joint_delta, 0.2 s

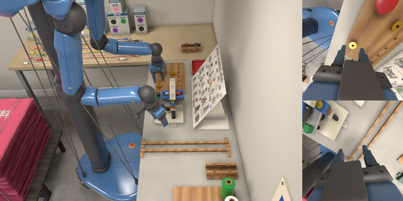R joints 0 -20 114 10 -83 -43, 353 -177 153, 19 18 -97, 68 -74 0, 60. L joints 5 -16 96 0 -81 102, 323 237 67, 0 0 -100, 96 29 0, 43. Torso joints 834. Base. Camera 453 -1087 1175, -10 71 -69, 99 6 -9

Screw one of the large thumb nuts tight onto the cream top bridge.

R499500500499499501500 L500502492500506500501 B500500500
